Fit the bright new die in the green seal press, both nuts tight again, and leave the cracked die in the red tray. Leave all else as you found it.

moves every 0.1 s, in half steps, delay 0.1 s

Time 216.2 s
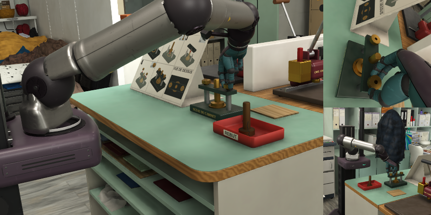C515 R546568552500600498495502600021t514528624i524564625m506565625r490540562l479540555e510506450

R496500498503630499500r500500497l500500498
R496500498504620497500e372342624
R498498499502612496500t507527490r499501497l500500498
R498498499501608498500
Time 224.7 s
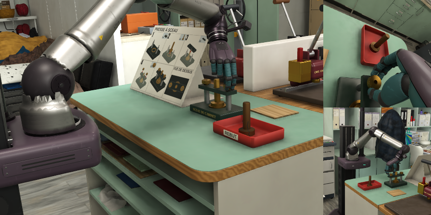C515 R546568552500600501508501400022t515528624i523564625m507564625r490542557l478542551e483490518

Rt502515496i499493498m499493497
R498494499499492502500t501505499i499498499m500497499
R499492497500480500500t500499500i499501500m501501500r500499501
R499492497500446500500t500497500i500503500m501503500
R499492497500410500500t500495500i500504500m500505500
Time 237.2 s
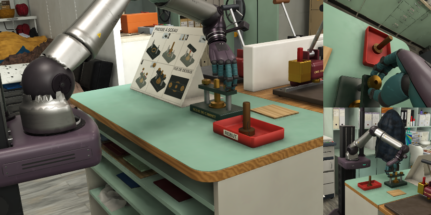C515 R546569552500600501512501401021t514528624i524564625m505564625r490543556l478542551e481489519

hold
hold
R498494499500492500500t504522493i498489497m500491496
R498492499500478500500t501507498i499496499m500497499
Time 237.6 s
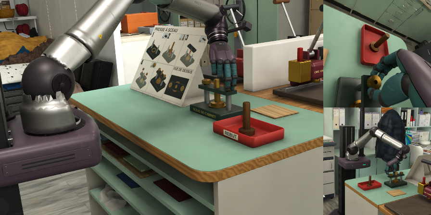C515 R546569552500600500507500400021t515528624i524564625m505564625r490543556l478542551e482490520

R499490497500442500500t500499500i500501500m500501500
R499492497500406500500t499497500i500503500m500503500
R499492497500378500500t499495500i500504500m500504500e449414440
R498496499500362500500i500505500m500504500r500498504l500499504e450412424
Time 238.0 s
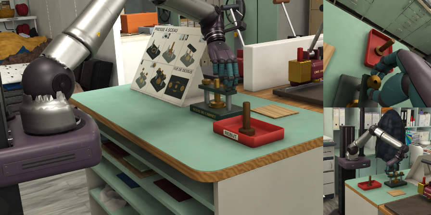C515 R546568552500600500529500404026t515526625i524566626m505566626r490543556l478542551e478485517

R496498498500356500500i500502500m501503500l500499503
R496500498500354500500t501500500r500498507l501498506
R494500499500354500500t500501500r500500504l500500503
R494500499500354500500r500500502l500500503
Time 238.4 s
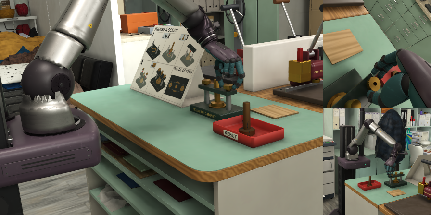C515 R547568552499600500586501448033t515522625i524570626m506570626r490541560l478540555e471472505

R494498499501358498500t500501500r500500502l500500502
R495500497501364498500e534484385
R497500496503374499500r500500502
R499498497503384499500r500500502l501500501
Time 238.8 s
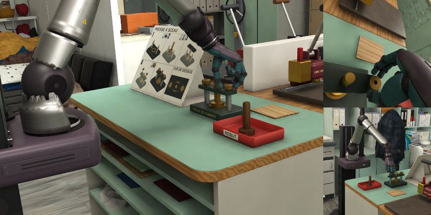C515 R546568552499600498598502521032t515524625i524570626m506570626r490541564l478540558e470466491

R502496496504390500500
R501494498504394500500
R502492496504390500500r500499501l500499501
R502492496504382500500e636654351
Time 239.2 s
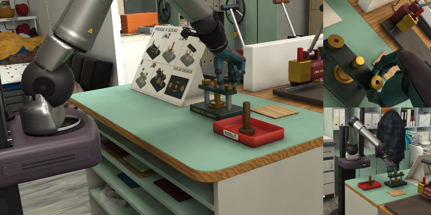C515 R545569552499600497569503573031t515524625i524570626m506570626r490541565l479540559e484471470

R504490495504372500500
R504492495505364503500
R505494494505358503500
R503498495505356504500
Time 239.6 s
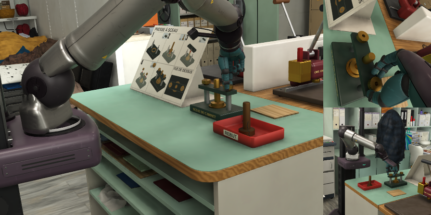C515 R546568552501600497511503599032t515524625i524570626m506570626r490540566l479539560e503494451

R499502497503354504500
R497504496502356505500e548600624
R495504497500386504500
R495504497500428504500
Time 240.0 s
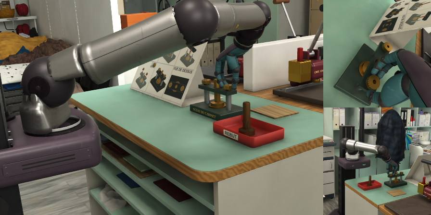C515 R547568552502600500440502580032t515524625i524570626m506570626r490540566l479539560e515514460

hold
hold
hold
hold
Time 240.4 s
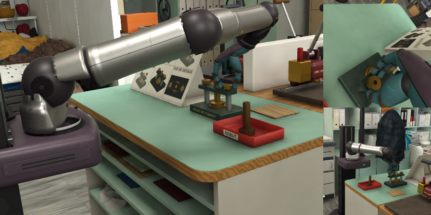C515 R546568552501600500419501558032t515524625i524570626m506570626r490540566l479539560e517519469

R498498499500502500500t500504500i500496500m500496500
R498498499500506500500t500506500i500494500m500494500
R498498499500516500500i500494500
R498498499500530500500t500500499i500494500m500494500
